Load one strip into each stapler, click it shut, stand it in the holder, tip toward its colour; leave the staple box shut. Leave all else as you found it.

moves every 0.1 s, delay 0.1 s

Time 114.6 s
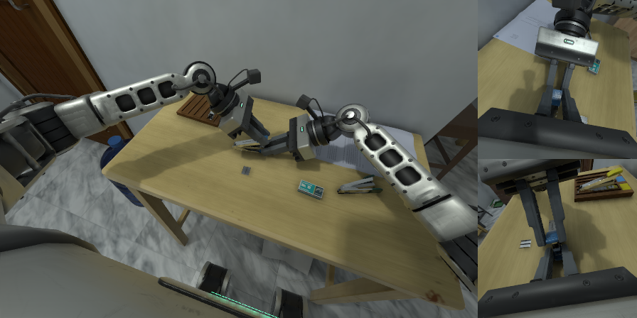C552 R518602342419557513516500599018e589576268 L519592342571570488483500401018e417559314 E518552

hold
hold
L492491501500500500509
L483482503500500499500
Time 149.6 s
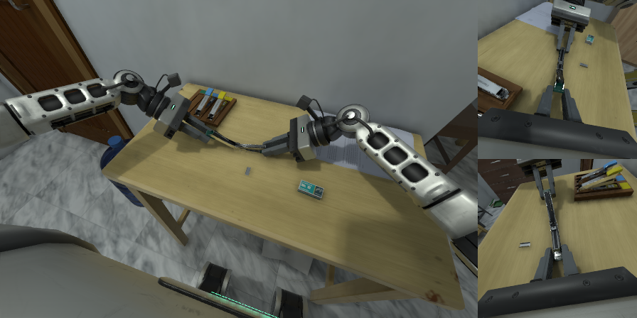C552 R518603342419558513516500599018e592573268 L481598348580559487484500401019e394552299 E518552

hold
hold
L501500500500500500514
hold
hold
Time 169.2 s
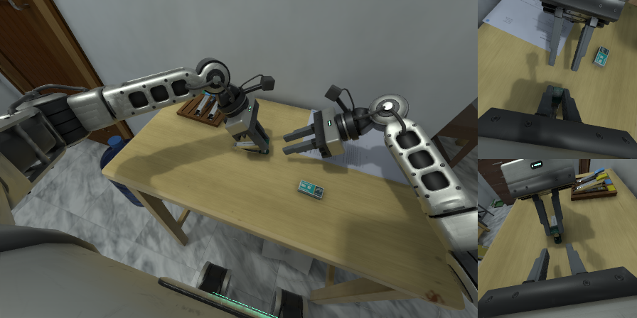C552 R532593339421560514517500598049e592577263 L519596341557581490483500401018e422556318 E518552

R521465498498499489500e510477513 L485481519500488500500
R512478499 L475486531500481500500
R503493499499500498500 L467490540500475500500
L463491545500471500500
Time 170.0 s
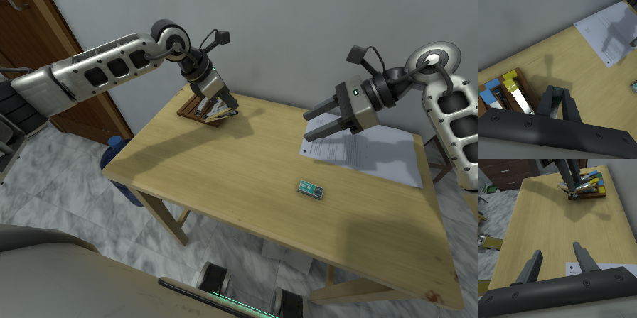C552 R540579338430571512517500599060e597569268 L496584370552582524543499410018e409548314 E518552

L459492546501470500500
L460492545500471501500
L462493541500473501500e504492505
L470498532501478500500
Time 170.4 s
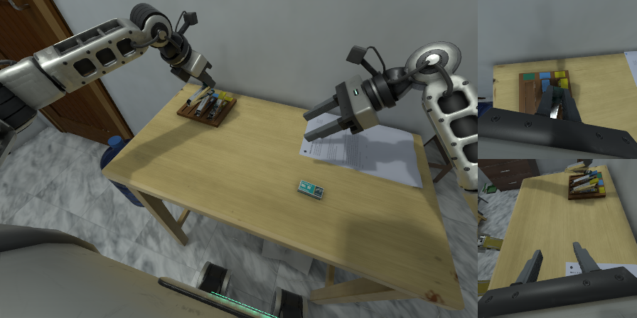C552 R540579338430571512517500599060e597569268 L478580390536582545578500438018e408546314 E518552

L479503522501485500500
L489508512500492501500
L497511504
L500508500
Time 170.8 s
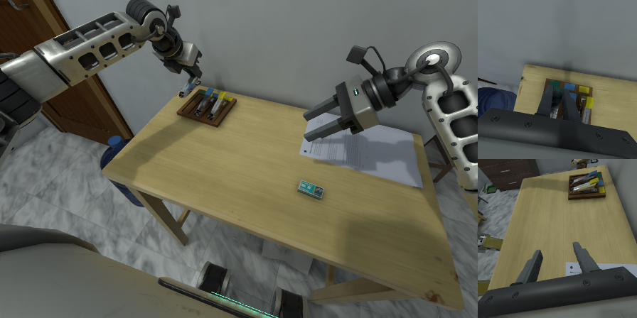C552 R540579338430571512517500599060e597569268 L467581401524582553591500459018e410545316 E518552

hold
hold
hold
L501512499
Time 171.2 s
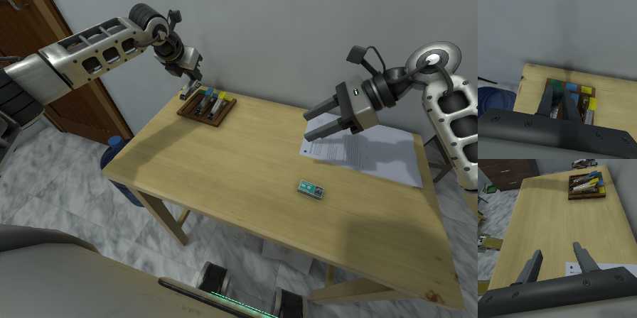C552 R540579338430571512517500599060e597568268 L467583401523582553591500459018e410545315 E518552

L501522498500499499500
L500522499
L499515499
L500511500
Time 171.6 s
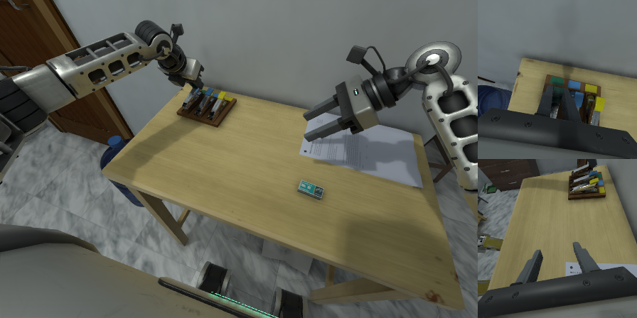C552 R540579338430571512517500599060e597568268 L468591400524581553592500460018e410548315 E518552

L500509500
L500505500
L500501500500500500510
hold
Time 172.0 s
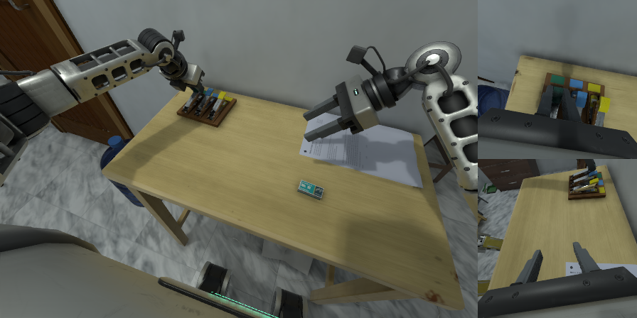C552 R540579338430571512517500599060e597569268 L467594400524581553592500460019e410549314 E518552

hold
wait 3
L500492500
L500483499
L498478496
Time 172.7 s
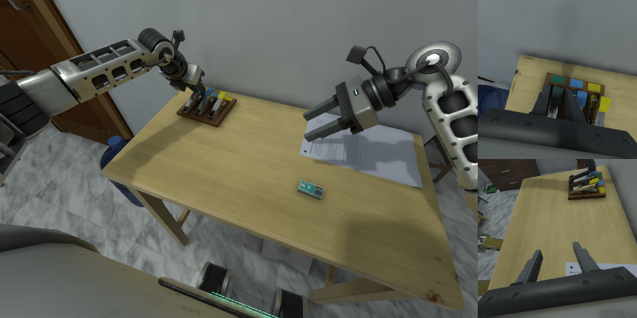C552 R540579338430571512517500599060e597568268 L468593400523582553592500460028e410549314 E518552

L496476492500500500532
L494472485
L491468479
L488466474
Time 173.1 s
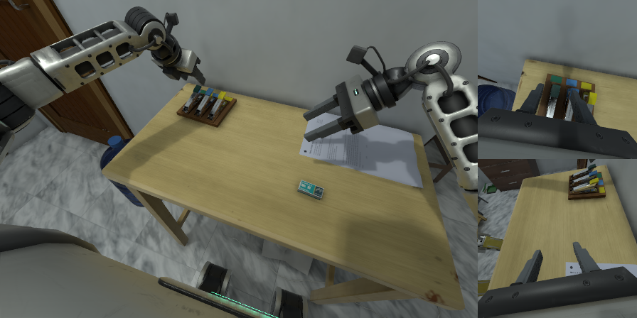C552 R540579338430571512517500599060e597568268 L466582396524581553592500460060e406545313 E518552

L488467474
L493480483
L498494494
hold
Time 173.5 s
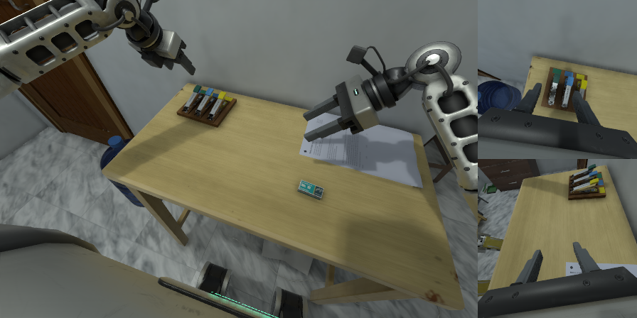C552 R540579338430571512517500599060e597569268 L462569387523581554592500460060e398540308 E518552

hold
hold
hold
hold
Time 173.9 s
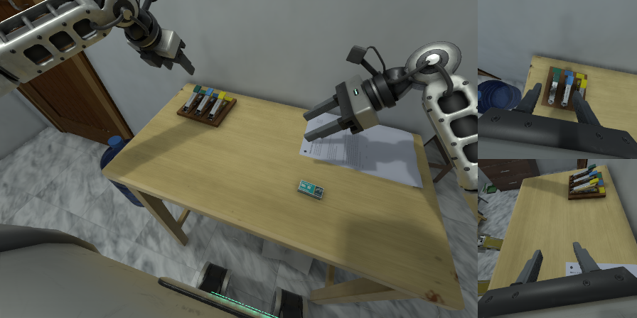C552 R540579338430571512517500599060e597569268 L461569386524581553592500460060e398540308 E518552

hold
hold
hold
hold
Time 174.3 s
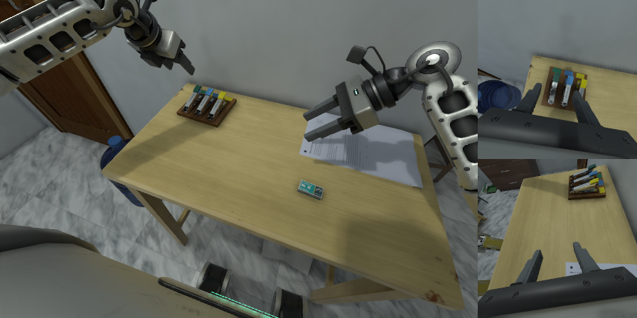C552 R540579338430571512517500599060e597569268 L461569386524581553592500460060e398540308 E518552

done
